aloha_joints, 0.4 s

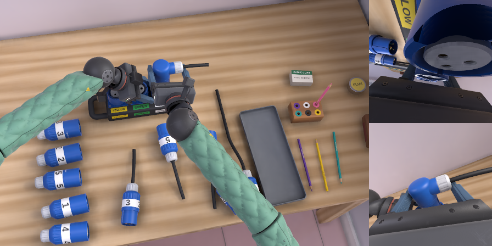R joints 15 69 -8 114 27 -42 -123, 818 -588 191, 96 -7 -25, -12 -98 -18, 88. L joints 88 -19 -100 43 -55 50 132, 825 -536 66, -8 -67 -74, 99 -12 0, 54. Torso joints 565. Camera 178 -380 1346, 37 -16 -92, -29 -95 5
[1.537, -0.337, -1.739, 0.749, -0.953, 0.865, 2.301, 0.49, 0.261, 1.199, -0.133, 1.986, 0.473, -0.735, -2.153, 0.80, 0.565]

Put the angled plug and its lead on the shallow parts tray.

[1.528, -0.331, -1.729, 0.755, -0.949, 0.857, 2.284, 0.40, 0.268, 1.204, -0.133, 1.990, 0.480, -0.741, -2.153, 0.72, 0.564]
